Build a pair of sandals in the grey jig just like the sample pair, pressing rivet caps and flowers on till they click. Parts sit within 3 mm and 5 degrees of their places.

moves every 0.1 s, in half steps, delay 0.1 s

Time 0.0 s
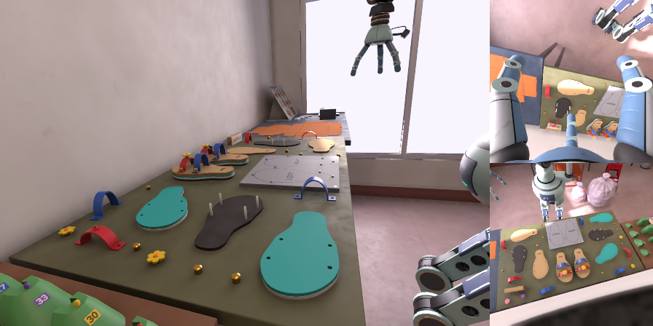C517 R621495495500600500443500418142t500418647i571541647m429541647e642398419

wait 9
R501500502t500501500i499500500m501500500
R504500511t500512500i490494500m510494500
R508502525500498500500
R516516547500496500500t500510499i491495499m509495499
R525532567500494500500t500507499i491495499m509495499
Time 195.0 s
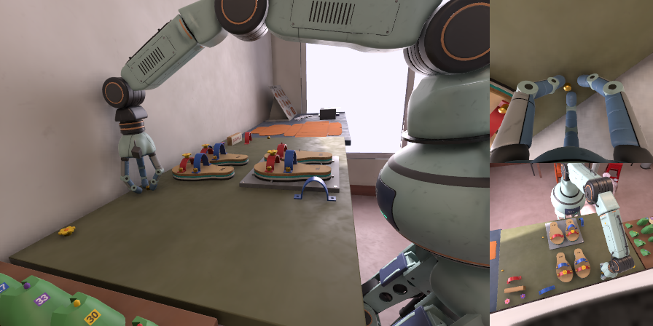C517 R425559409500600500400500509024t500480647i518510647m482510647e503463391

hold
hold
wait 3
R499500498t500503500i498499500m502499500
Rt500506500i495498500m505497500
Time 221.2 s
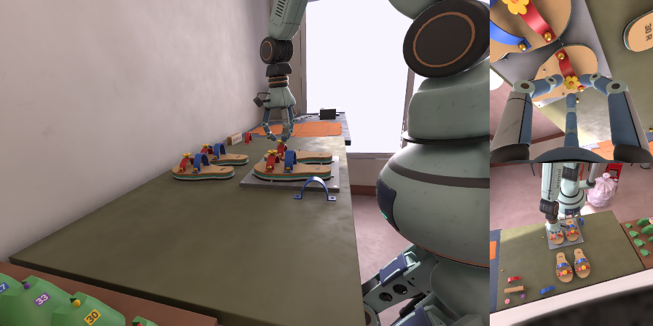C517 R525539443501600499480502598031t500476646i521512646m479512646e555407402

R502500499503500501500
hold
hold
Rt500503500i498499500m502499500
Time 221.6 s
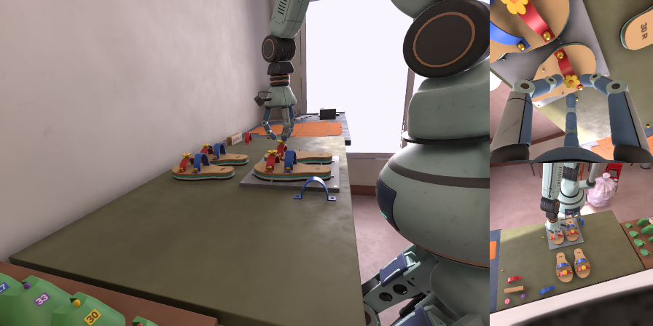C517 R525538443500600500480500598032t500476646i521512646m479512646e556406401

Rt500505500i496498500m504498500
hold
Rt500505500i496498500m504498500
Rt500505500i496498500m504498500
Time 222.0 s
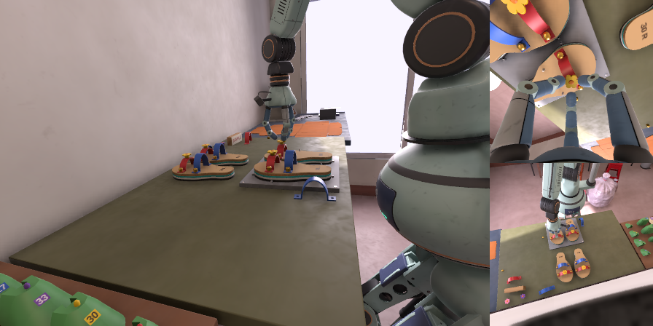C517 R525538443500600500480500598023t500481646i517510646m483510646e556406401

Rt500505500
Rt500505500i496498500m504498500
Rt500505500i496498500m504498500
Rt500505500i496498500m504498500
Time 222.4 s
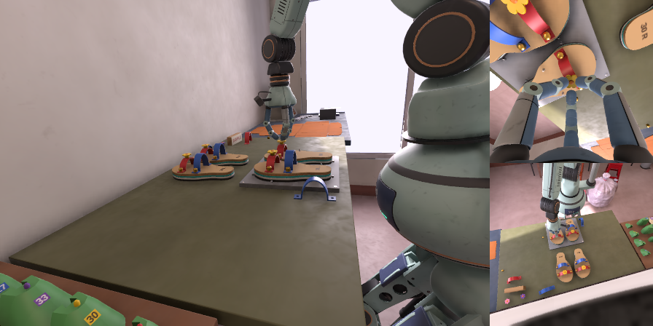C517 R525538443500600500480500598012t500488647i513507646m487508646e556406401

Rt500505500i496498500m504498500
Rt500505500i496498500m504498500
Rt500505500i496498500m504497500
Ri496497500m504497500
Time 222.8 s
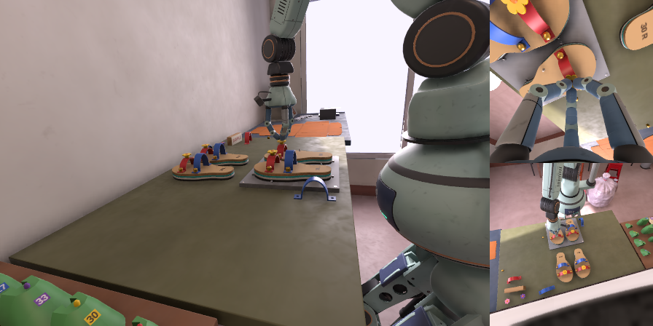C517 R525538443500600500480500598002t500494647i509505647m491505647e556406401

Ri496497500m504497500
hold
R500506500t500506498i495497497m505497497
R500514500t500506497i494497496m506497496
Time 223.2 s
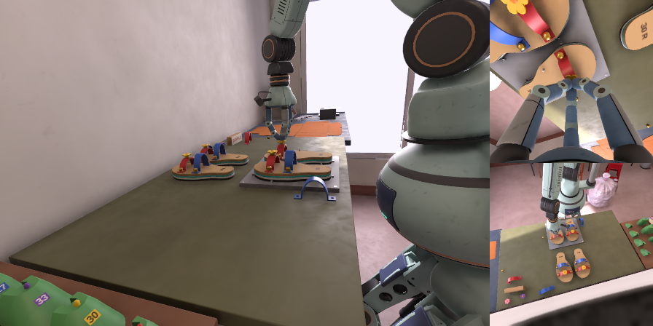C517 R525538443500600500480500598000t500493648i507504648m492504648e556406401

R500520500t500507497i494496496m506496496
R500524500t500509495i490493494m510493494
R499524503t500510495i488492493m512492493
R499524503
hold
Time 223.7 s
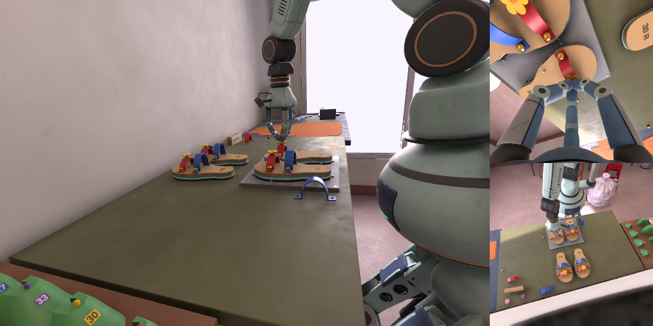C517 R525539443500600500480500598000t500495647i506505646m494505646e555407402

hold
R499510503t500509496i490493494m510493494
R499496503t500501498i497497497m503497497
R499488503t500490499i507503499m494503499
R500482500500500500500t500485500i511505500m489506500
R502478499
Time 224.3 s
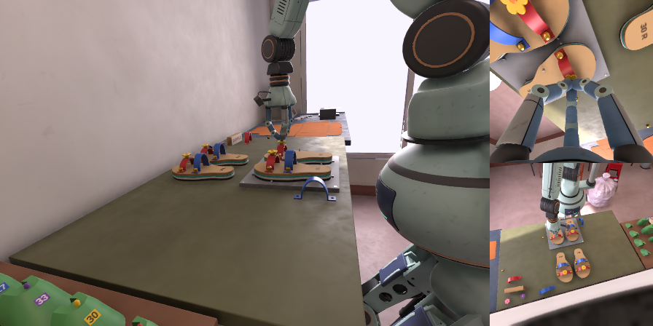C517 R525537443500600500480500598004t500490646i509505645m491505645e556406401

R500476500i507504501
R500486500
hold
R500500500
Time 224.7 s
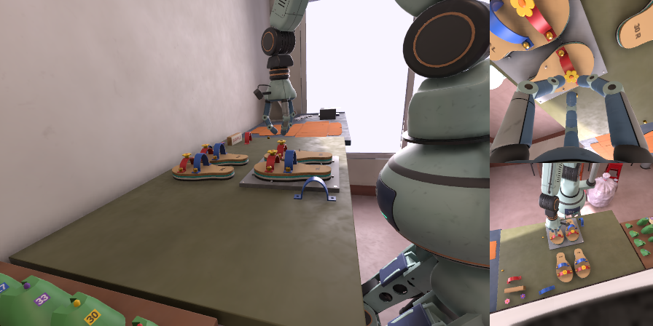C517 R525534443500600500480500598024t500480647i518510647m483510647e558404399

hold
hold
B499496500
B497490500
B495483500
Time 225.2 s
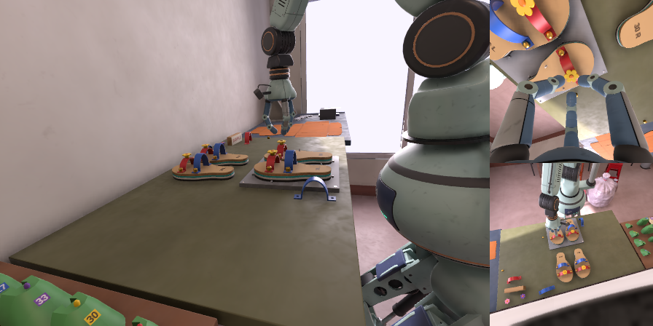C517 R526534444500600500480500598025t500480647i518510647m482510647e559404400

B493477500
B492472500
B491468500
B491467500
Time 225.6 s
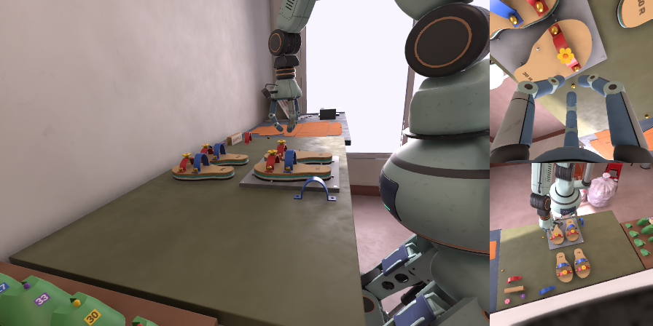C517 R533534455500600500480500598025t500480647i518510647m482510647e566404411

B491468500
B491469501
B492473501
B494477500
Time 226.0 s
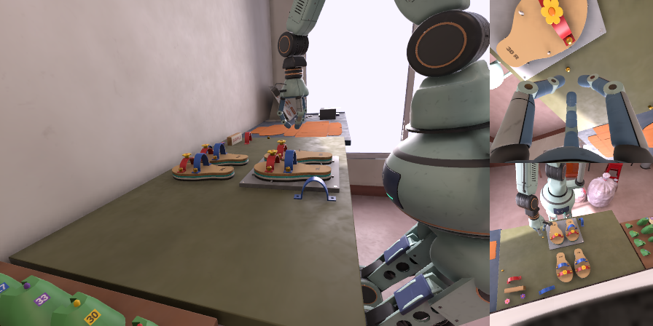C517 R540534465500600500480500598025t500480647i518510647m482510647e572404420

B496484500
B497491500
hold
hold
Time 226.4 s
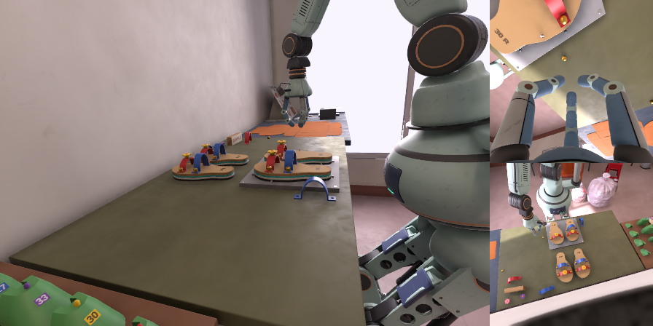C517 R544534471500600500480500598025t500480647i518510647m482510647e577404427

hold
hold
hold
hold
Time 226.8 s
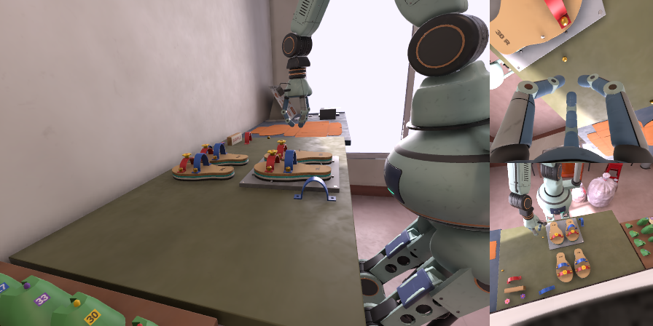C517 R544534470500600500480500598025t500480647i518510647m482510647e577404426

hold
R494498494500492500500t500494500i505503500m495503500
R485498486500482500500
R469498472500468500500
R457496460500454500500
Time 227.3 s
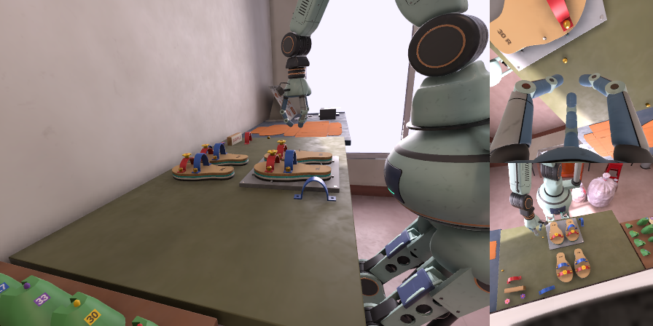C517 R542534469500600500474500597032t500475647i521512647m479512647e576404426

R445496443500442500500
R439498428500434500500
R441498414500432500500
R444500405498432501500
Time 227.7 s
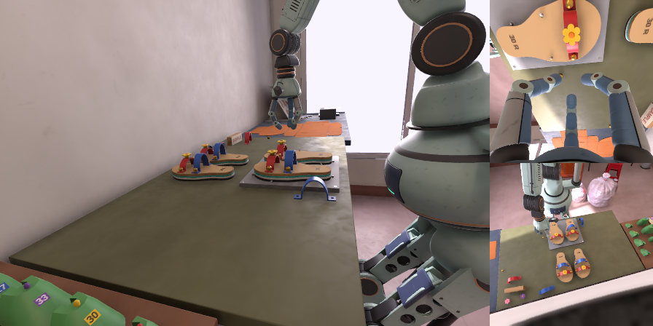C517 R531533457500600501436500577036t500474647i523513647m478513647e573404421

R452502392498432501500
R462504382498432501500
R476506375498432501500
R490508370498432501500
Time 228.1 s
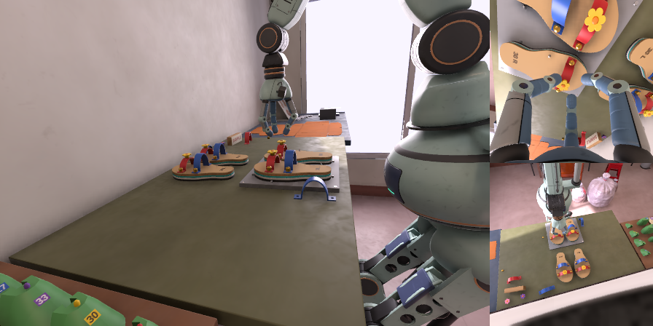C517 R520533430500600501404500529036t500474647i523513647m477513647e571403411

R505514367498430501500
R520520366498430501500
R533524373497432499500
R540528383497434499500
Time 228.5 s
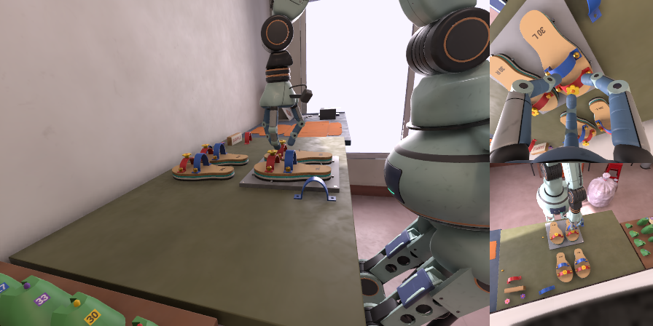C517 R522537401500600501403500476036t500474647i523513647m477513647e570402402

R544532400498438501500
R542532418498448501500
R530528445497464499500
R517522471497478499500
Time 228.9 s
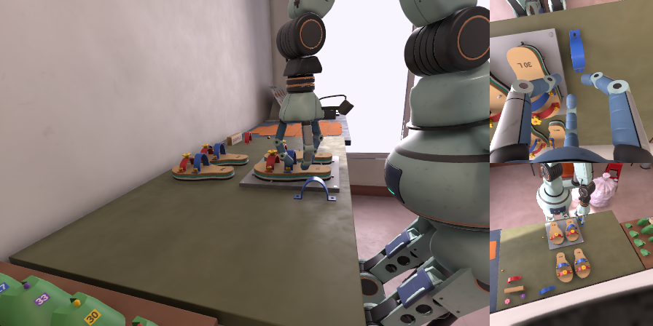C517 R531543381500600501422500437036t500474647i523513647m478513647e567404395

R511514488497490499500
hold
hold
hold
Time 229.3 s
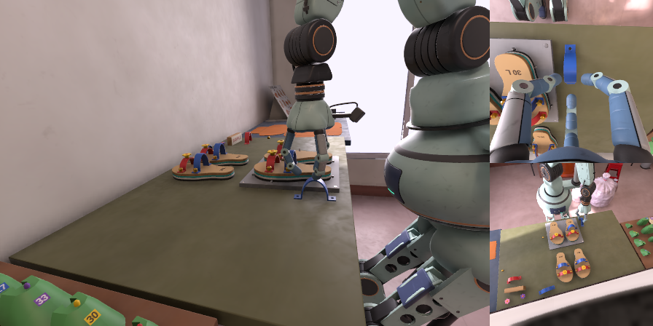C517 R533546379500600500427500432036t500474647i523513647m477513647e566404394

R499506503500498500500
R498512505
R499516503500498500500
R500516500
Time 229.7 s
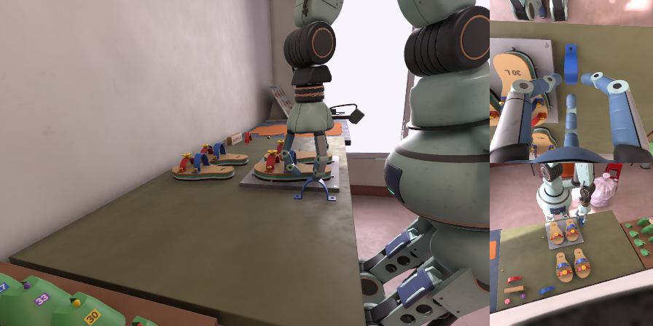C517 R533547380500600500428500431036t500474647i523513647m477513647e564406394

R500512500
R500508500
hold
R500502500
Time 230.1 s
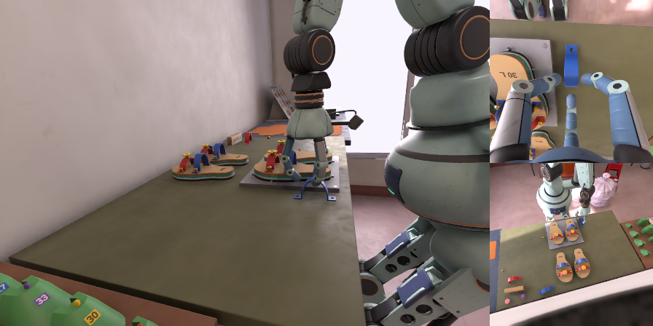C517 R533550379500600500428500431036t500474647i523513647m477513647e562407393

hold
hold
Rt500506500i496497500m504497500
hold
Rt500506500i496498500m504497500
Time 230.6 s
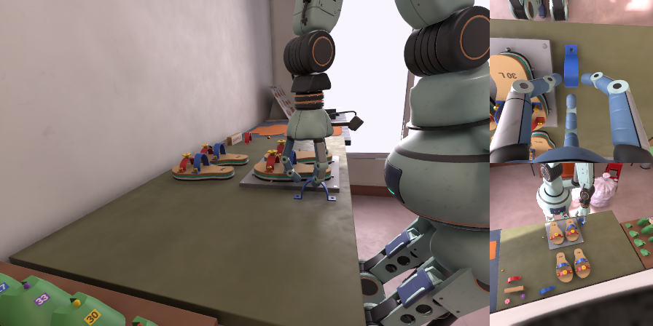C517 R533550379500600500428500431032t500477647i521512647m479512647e562407393

Rt500502499i497499499m503498499
Rt500504498i496498498m504498498
hold
Rt500503499i497497499
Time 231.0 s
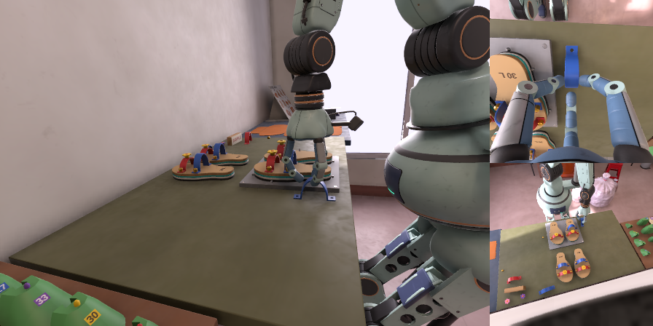C517 R533550379500600500428500431024t500481646i518511646m483510646e562407393

hold
hold
R500488500
R500476500
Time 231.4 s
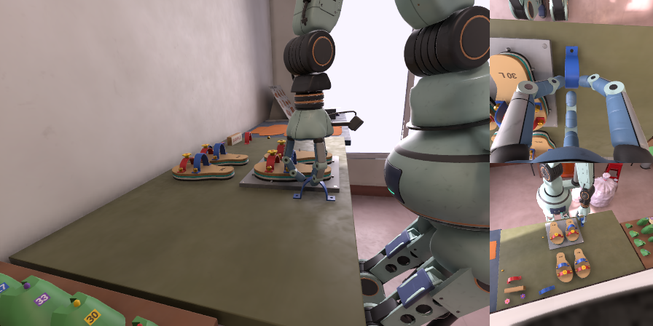C517 R533550379500600500428500431022t500481646i518511646m485509645e563406393

R500466500
R499460503500502500500
R492456509500508500500
R484452520500518500500
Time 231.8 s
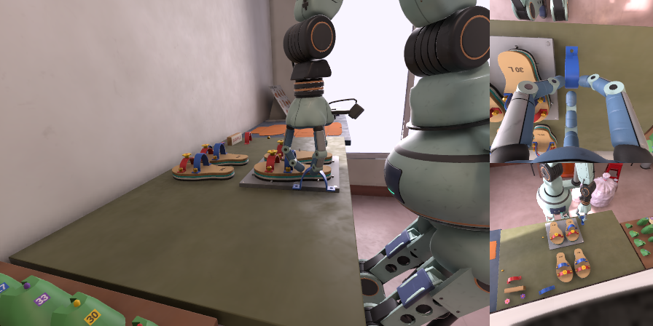C517 R532542380500600500427500432022t500481646i518511646m485509645e571402396

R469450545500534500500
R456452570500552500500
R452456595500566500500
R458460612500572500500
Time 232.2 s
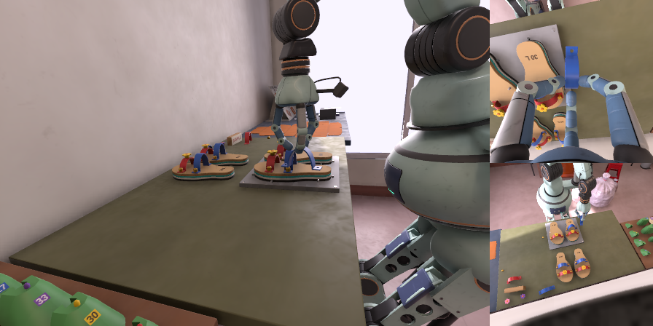C517 R525531392500600499409500458022t500481646i518511646m485509645e577399401

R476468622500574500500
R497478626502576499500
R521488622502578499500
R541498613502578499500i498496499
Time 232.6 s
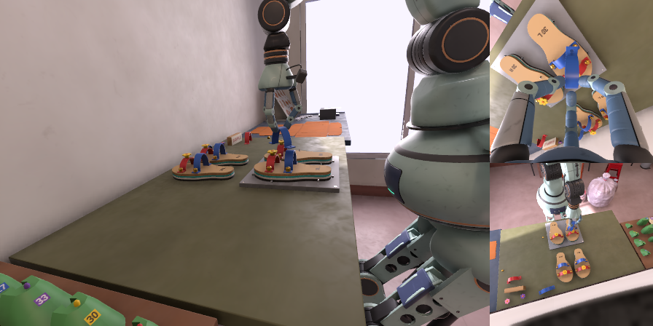C517 R521525418500600499401500514022t500481646i517511646m485509645e580399407

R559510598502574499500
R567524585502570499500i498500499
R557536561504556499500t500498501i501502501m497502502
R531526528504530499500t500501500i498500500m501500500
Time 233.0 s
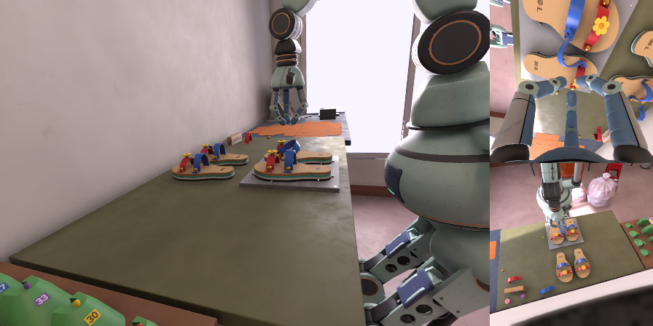C517 R533528438499600499422500563019t500483645i515508645m485509645e581399411

R508510506t500501500m501499500
R502502499t500499501i501501501m500500501
R500500500500500500500t500495501i504503501m497502501
Rt500491501i508505501m493504501
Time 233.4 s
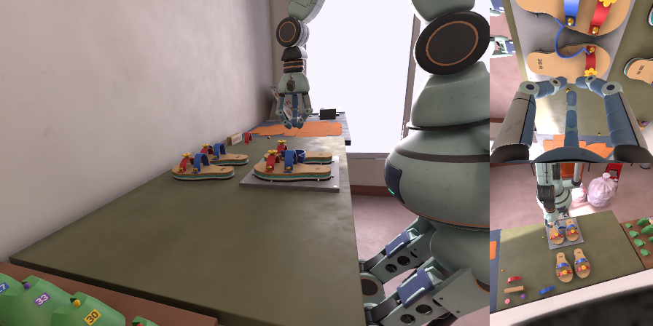C517 R535530440499600500428500569020t500482646i515509646m484509646e581399412

R500498500t500492500
hold
R500498500
R500494500
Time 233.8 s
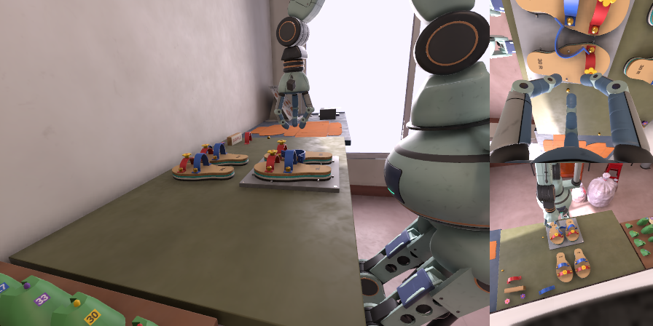C517 R535530440499600500428500569035t500474647i522513647m478513647e581399412

R500488500i501500500m499500500
R500486500
R500484500
R500484500
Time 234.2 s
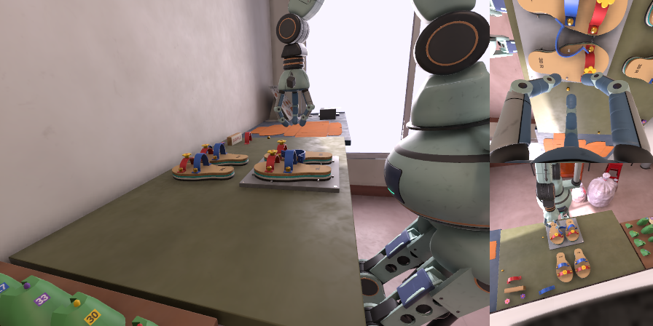C517 R535527440499600500428500569037t500473646i523513647m477513647e583398410

R500488500
R500494500
hold
hold
